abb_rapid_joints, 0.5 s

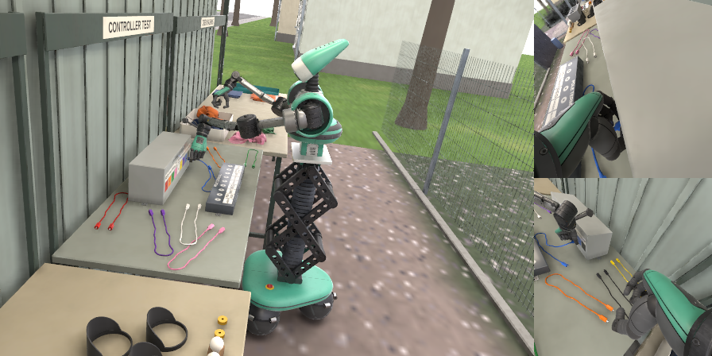R joints 36 57 -2 82 87 -91 -21, 490 -408 1070, -15 26 -96, 87 49 0, 14, tips 18 26 107, 17 67 107, 6 43 74, -10 40 66, -22 40 59. L joints 73 -4 -84 46 45 -101 149, 573 24 882, 21 -10 -97, 7 -99 12, 2, tips 19 -35 106, 18 -58 108, 6 -46 62, -10 -44 56, -22 -42 51. Torso joints 318. Base. Camera 242 2081 1646, -3 -93 -36, -99 -2 13
T_ROB_R: MoveAbsJ [35.8,57.4,-2.3,82.2,87.4,-91.4,-21.5], vmax, fine, tool0;
T_ROB_R: g_MoveTo 14.2;
T_ROB_R: Set_thumb [17.6,26.2,106.7];
T_ROB_R: Set_index [17.5,67.5,107.5];
T_ROB_R: Set_middle [6.3,43.4,74.5];
T_ROB_R: Set_ring [-10.0,40.0,66.2];
T_ROB_R: Set_little [-21.6,39.6,59.4];
T_ROB_L: MoveAbsJ [73.0,-4.1,-84.4,46.1,45.1,-100.6,149.2], vmax, fine, tool0;
T_ROB_L: g_MoveTo 1.7;
T_ROB_L: Set_thumb [19.1,-35.2,105.6];
T_ROB_L: Set_index [18.3,-58.2,107.7];
T_ROB_L: Set_middle [6.2,-45.6,62.1];
T_ROB_L: Set_ring [-10.2,-43.6,55.8];
T_ROB_L: Set_little [-22.0,-41.9,50.5];
Set_torso [317.6];
Set_base [0.0,0.0,0.0];

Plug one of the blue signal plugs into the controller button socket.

T_ROB_R: MoveAbsJ [36.3,57.2,-2.6,81.8,87.2,-91.4,-21.6], vmax, fine, tool0;
T_ROB_R: g_MoveTo 14.4;
T_ROB_R: Set_thumb [17.6,26.1,106.7];
T_ROB_R: Set_index [17.1,66.7,107.8];
T_ROB_R: Set_middle [6.0,43.6,75.0];
T_ROB_R: Set_ring [-10.0,40.1,66.5];
T_ROB_R: Set_little [-21.4,39.6,59.5];
T_ROB_L: MoveAbsJ [73.7,-6.3,-84.2,41.2,45.0,-99.2,146.8], vmax, fine, tool0;
T_ROB_L: g_MoveTo 0.0;
T_ROB_L: Set_thumb [19.9,-43.9,102.9];
T_ROB_L: Set_index [21.3,-45.2,99.7];
T_ROB_L: Set_middle [6.2,-45.6,61.8];
T_ROB_L: Set_ring [-10.2,-44.6,53.8];
T_ROB_L: Set_little [-22.0,-42.9,49.5];
Set_base [-0.6,0.1,0.0];
